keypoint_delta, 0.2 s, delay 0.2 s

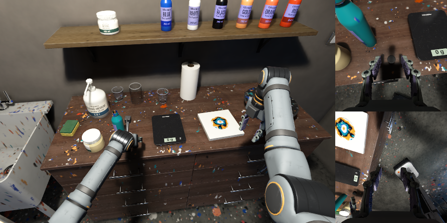R 305 497 434, 0 100 0, 47 0 -88, 51. L -166 663 530, -2 77 64, 100 0 3, 54. Head 21 42. Camera 1622, 0 67 74, 100 0 0

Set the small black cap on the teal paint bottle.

R500500500 L500525508
